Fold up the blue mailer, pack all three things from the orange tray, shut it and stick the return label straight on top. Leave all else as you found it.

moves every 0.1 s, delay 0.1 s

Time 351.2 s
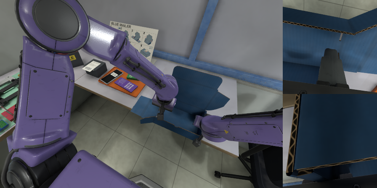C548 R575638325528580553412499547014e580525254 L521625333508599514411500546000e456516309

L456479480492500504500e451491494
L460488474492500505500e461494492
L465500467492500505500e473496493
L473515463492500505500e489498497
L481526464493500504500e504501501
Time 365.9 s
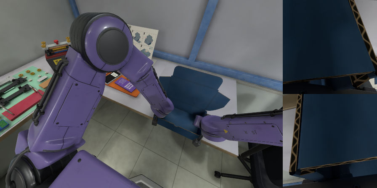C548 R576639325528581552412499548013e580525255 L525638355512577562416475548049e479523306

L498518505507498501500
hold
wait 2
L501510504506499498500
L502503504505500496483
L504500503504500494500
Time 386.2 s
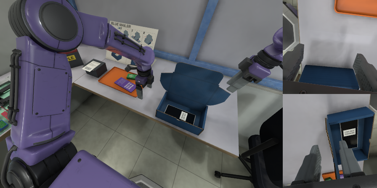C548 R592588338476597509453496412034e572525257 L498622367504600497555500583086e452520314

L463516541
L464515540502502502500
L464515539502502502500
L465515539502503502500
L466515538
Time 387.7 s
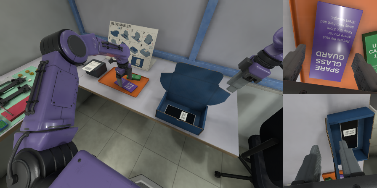C548 R592588338476597509453496412034e572525257 L470634398500600500561500579083e443540329

hold
hold
L501507500
L502514501
L502519501
L501518501
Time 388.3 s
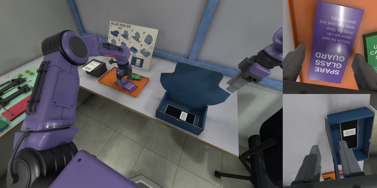C548 R592588338476597509453496412034e573525257 L471637398500600500561500579083e444542330

L500513500
hold
L500503500
hold
hold
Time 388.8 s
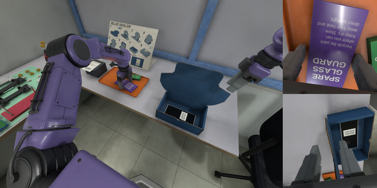C548 R592588338476597509453496412034e573525257 L471641399500600500561500579083e445543331

L500500500500500500496
hold
L500500499500500500496
hold
L500500500500500500496
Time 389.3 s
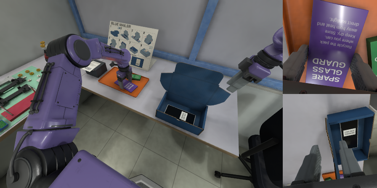C548 R592588338476597509453496412034e573525257 L471641398500600500561500579073e445543331

hold
L500500500500500500496
hold
L501497499
L505480495
L512463488
L522457475500499500500
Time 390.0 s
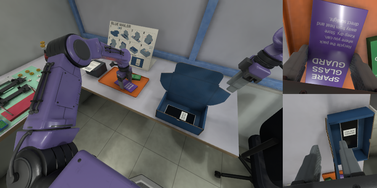C548 R592588338476597508453496412034e573525256 L472637397500600500561500579073e444540329

L531463462500498500500
L537473453500497500500
L540480450499496500500
L540484450499496500500
L540485450499496500500
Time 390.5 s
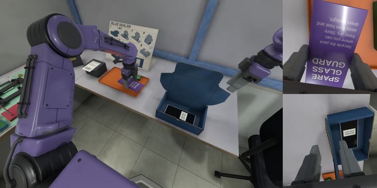C548 R592588338476597508453496412034e572525257 L484626383500600501558500581073e448526320

L539486450
L539485451500497500500
L539486452499497500500
L539487454499497500500
L542490459499497500500
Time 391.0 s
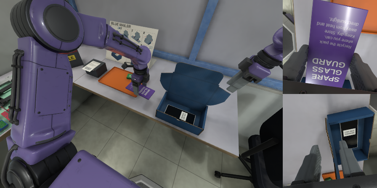C548 R592588338476597508453496412034e572525257 L499620364500600500555500584073e455517309

L546493464500497500500
L549496470500497500500
L551498474
L552499477500498499500
L551500478500498499500
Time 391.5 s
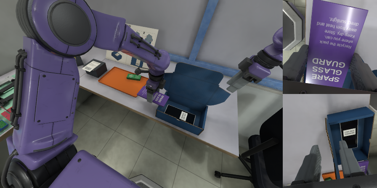C548 R592588338476597508453496412034e572525257 L519618350499600500551500586073e467516304

L550500479500498499500
L549500479500498500500
L549500479500498500500
L548500480500498500500
L547500480500498499500
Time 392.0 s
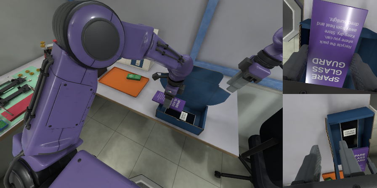C548 R592588338476597509453496412034e572525257 L537618342499600500549500587073e479521300

L543500482500498499500e523515498
L531500486e515512501
L518499493
hold
hold
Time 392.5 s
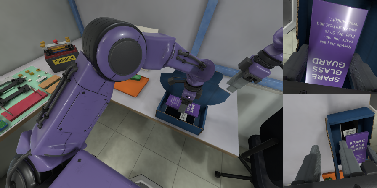C548 R592588338476597508453496412034e572525257 L550618336500600500547500588073e485525300

hold
hold
L500517501e501508510
L501534502e505517516
L501550503
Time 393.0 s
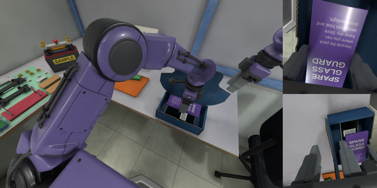C548 R592588338476597509453496412034e572525257 L550621337500600500547500588073e485527302

L502552503
L501543501
L500529500e506515509
L499517499e501510509
L499509499500500500513e498507509
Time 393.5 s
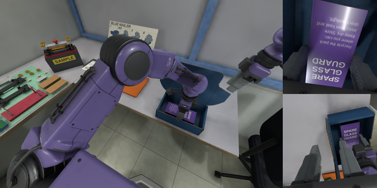C548 R592588338476597509453496412034e572525257 L551637337500600500547500588073e488534307

L500505500
hold
hold
L500496499
L498478498
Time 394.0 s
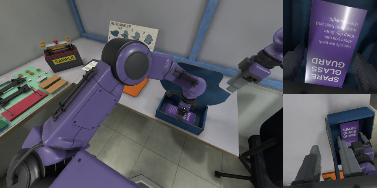C548 R592588338476597509453496412034e572525257 L551638337500600500547500588086e488536308

L496457497
L490443498500499500500
L480442502501498500500
L465458510501497500500
L452476519501497500500
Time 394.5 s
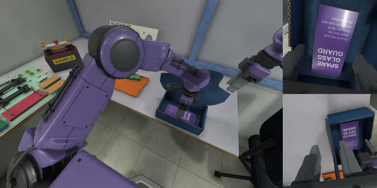C548 R592588338476597509453496412034e572525257 L547622337500600501546499589086e480524305

L443491525501496500500
L440497527501496499500
L439498527501496500500
L440498527501496500500
L443500529501496500500
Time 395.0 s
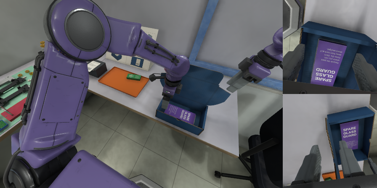C548 R592588338476597508453496412034e573525257 L526618347501600502542497591086e464518307

L447502532502495500496
L455506539502495500500
L463509545502495500496
L470512550501496500500
L474514552501496500496
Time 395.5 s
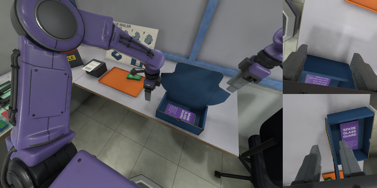C548 R592588338476597509452496412034e573525257 L506620363502600504535495593078e454519312

L475514552502496500500
L476514551502496500496
L477513551502496499500
L477513550502496499496
L477513550502497499500
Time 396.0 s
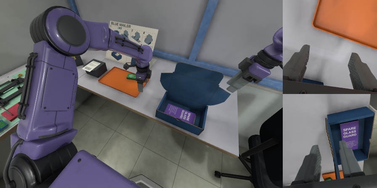C548 R592588338476597509452496412034e572525257 L498625381502600506531494595066e452529322

L478513549502497500496
L478513548502497500500
L479513547502496500496
L480512546502496499500
L480512545502496499496
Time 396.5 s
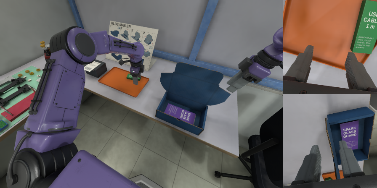C548 R592588338476597509452496412034e572525257 L488630402502600508526492596058e452542330

L480512545502497499500
L481511542502497500500
L487508530502498500500
L493505517
hold
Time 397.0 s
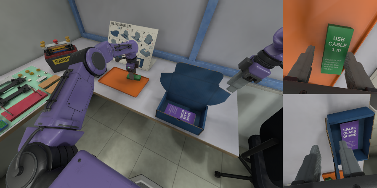C548 R592588338476597509452496412034e573525257 L482634416502600509522491597054e454557335

hold
hold
hold
L501500501502500499500
L501502500504500499500
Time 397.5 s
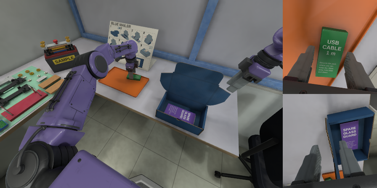C548 R592588338476597508453496412034e573525257 L482635417502599510522489597054e454558335

L500509500
L500517499
L500517500
L500513501
hold
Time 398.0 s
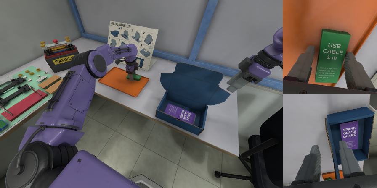C548 R592588338476597508453496412034e573525257 L482639417503599513522486597054e453558335

hold
hold
L500500500500500500497
hold
L500500500500500500497
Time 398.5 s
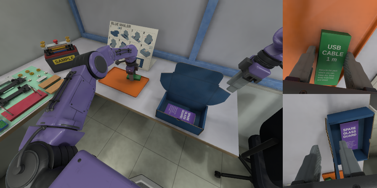C548 R592588338476597508453496412034e573525257 L482640418503599513522486597048e453558335

hold
L500499500500500500497
L500500500
L500500500500500500497
hold
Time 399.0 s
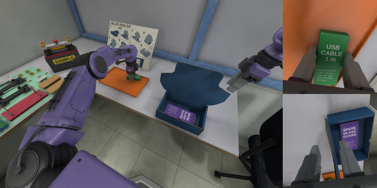C548 R592588338476597509453496412034e573525257 L482640418503599513522486597045e453558335

L501496498500500500497
L504479492
L509462483500501500500
L515457467500502500497
L520464450500504500500
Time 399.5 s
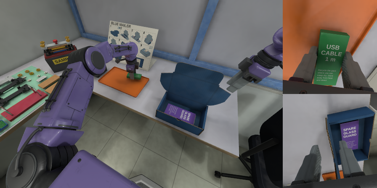C548 R592588338476597508453496412034e573525257 L485630412504599514523486596044e452549333

L523475439500504500500
L524482434500505500500
L524486433499505500500
L524487434499505500497
L523487435499505500500
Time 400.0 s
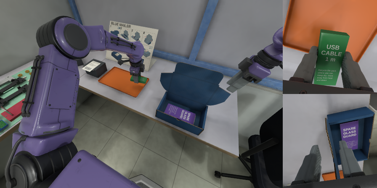C548 R592588338476597508453496412034e573525257 L494623387505599514529485594043e450528321

L523487436499504500500
L523488437499504500500
L523488438499505500500e503474470
L526489441499505500500e505478472
L531490445499505500500e510483475
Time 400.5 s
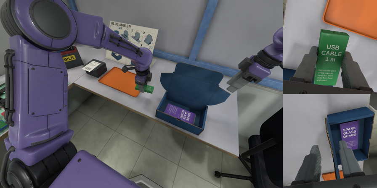C548 R592588338476597508453496412034e573525257 L503618363506599514535485593043e451516309

L539493453499504500500e519489480
L546496462499504500500e526496486
L551498470499504500500e531501492
L554500474500504500500e533505495
L554500476500505500500e533507496
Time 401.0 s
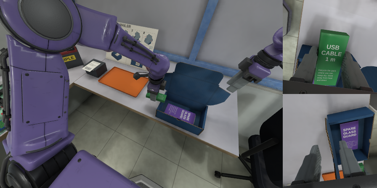C548 R592588338476597509453496412034e572525257 L521617349506599513540486591043e461514302

L553500477500504500500
L552500478500504500500
L551500479500504500500
L551500479500504499500
L547500481500504499500
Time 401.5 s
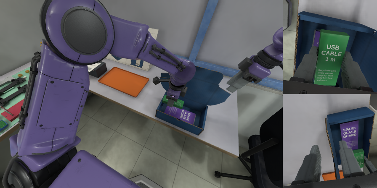C548 R592588338476597509453496412034e572525257 L541617340506599513545486588043e474517300

L534500486
L519500492
hold
hold
hold
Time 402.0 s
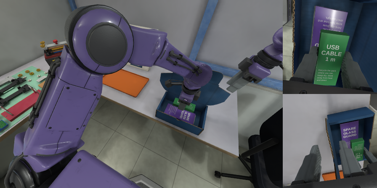C548 R592588338476597509453496412034e573525257 L548617337507599512546486587043e479520299

hold
L500514502
L501529503
L501543503
L501546503
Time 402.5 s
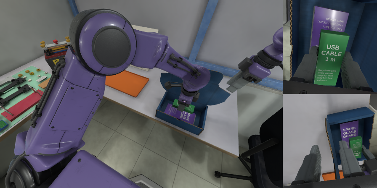C548 R592588338476597509453496412034e573525257 L548624338507599512546486587043e482523301

L500538501
L500527500500500500500
L500516500
L499509500500500500513
hold
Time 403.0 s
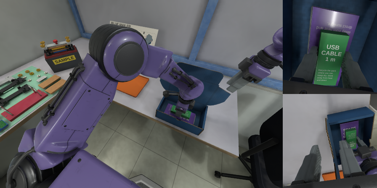C548 R592588338476597509453496412034e572525257 L548635338507599512546486587056e486528303

L500502500
hold
L500497499
L499476497
L496454496499500499497
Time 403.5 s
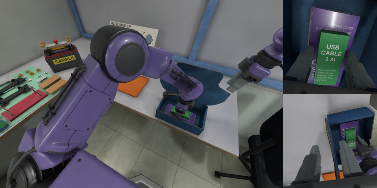C548 R592588338476597508453496412034e572525257 L548632338507599512547486587056e485527303

L487440500496500496500
L477439506492501493500
L466446515487501488497
L458453522483502485500
L454458527480502483497
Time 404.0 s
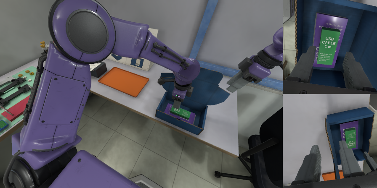C548 R592588338476597509453496412034e572525257 L538610342519598499546492588047e465518307

L453462529480502482500
L457469532481502480497
L462477536483501478500
L466485539485501477497
L469489543487500477500
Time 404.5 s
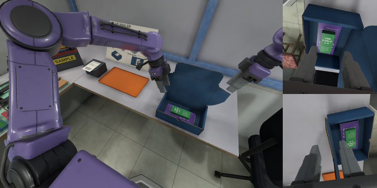C548 R592588338476597509453496412034e573525257 L524600354543588477547500588041e435527320

L471492543487500477497
L475493544487500476500
L490497545487500476497
L505501545487499478500
L512504534490499484500
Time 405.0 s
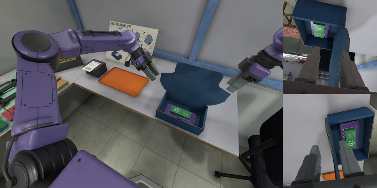C548 R592588338476597509452496412034e573525257 L517598373569562462547501588035e427544329

L511503520
L506501507
hold
hold
hold
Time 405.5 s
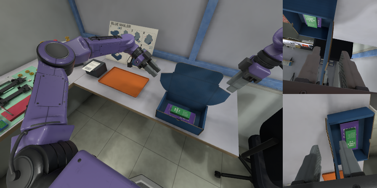C548 R592588338476597509453496412034e573525257 L519598376572557460547502588035e431550332

R497513501501500500495 L516513492500500500495
R494525501502500500500 L530523484
R491533501 L537529480
R492532502 L532525482
R494523502 L520515489
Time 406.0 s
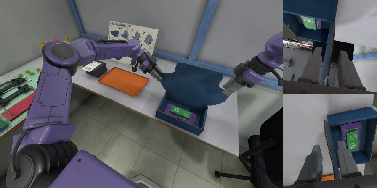C548 R589597339476596510453497412029e571525257 L529606371572557460547502588030e435551333

hold
L503502498
R500501500500500499494 L500500499500500500494
L500500500
R501500500
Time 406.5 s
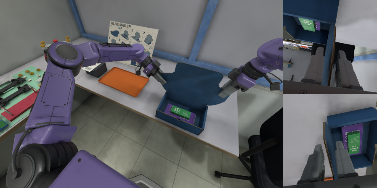C548 R589599339476597510453498412023e571526258 L531608370572557460547502588024e436551334

hold
hold
R500499499500500500476 L500500500500500500476
hold
hold
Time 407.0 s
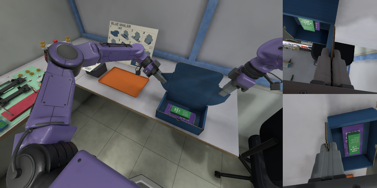C548 R589599339477597510452498412002e571526258 L531608370572557460547502588007e436551334

R500500500
hold
Re510500496
Re522501492
Re532503489 L500500499
R499501499500499501500e537506487
Re538510488
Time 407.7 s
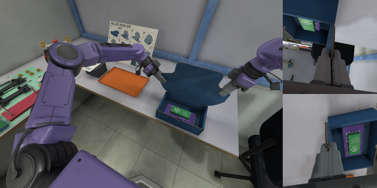C548 R589599339477597510452498412002e578526255 L531608370572557460547502588007e436551334

Re538514488
Re538517489
Re537521490
Re536523492
R499500500e534526493
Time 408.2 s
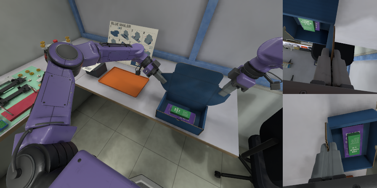C548 R589599339478597510453498412002e592532251 L531608370572557460547502588007e436551334

Re532529494
Re529531495
Re527533496
Re524535498
Re521536499
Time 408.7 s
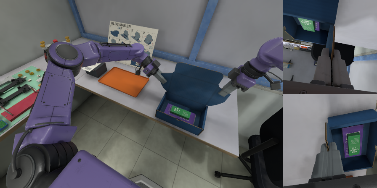C548 R589599339478597509453498412002e602543250 L531608370572557460547502588007e436551334

R499500500501502502500e518534499 L500500499500498500500
R498500499501509502500e515523495 L499500498500491500500
R497500497501517502500 L499500496500483500500
R496500496501523502500 L498500494500477500500
R495500495501526501500 L498500493500474500500
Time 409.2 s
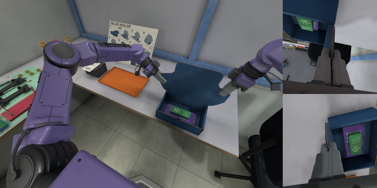C548 R588599338480597513442498419002e608550248 L530608369576558471534502594007e431548332

R495500496501527501500 L499500493500474500500
R495500496500527501500 L500500493500474500500
R495500497500527501500e503492489 L500500493500473500500
R494500497500527501500e502492490 L501500493500473500500
R494500497501527501500e500490492 L502500493500473501500
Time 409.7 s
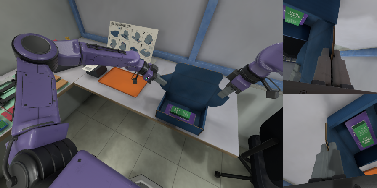C548 R587599337485597519419499442002e609546243 L530608367582558497502501600007e422540325

R494500498500527501500e497487494 L502499493499474501500
R493500498500527501500e496486495 L502500493499474501500
R493500499500527501500 L503500493499474501500
R493500499500527500500 L503500494500474500500
R493500499500527500500 L504500493500474501500
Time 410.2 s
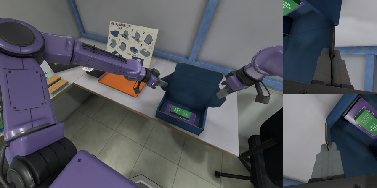C548 R585599336493597523403499475002e607541241 L530608365577558527466501594007e425529319

R493500499500527500500 L504500494500474501500
R493500499501527500500 L504500494500473501500
R492500499502526499500e488485501 L504500494501474500500e542477483
R491501498504526499500 L504501493502474499500
R490502497506525498500 L503502492505475497500
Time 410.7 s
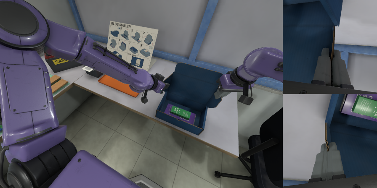C548 R582599335504597525401500515002e603534242 L531608362560557556432500573007e439519313

R490503495509525497500 L503502491507476495500
R489504492512523496500 L502503489509477493500
R489505490515521495500e487477487 L502504488511479492500
R489507487518518494500e486476485 L501506488514482490500
R489509485521514492500e485477484 L499508488517486488500
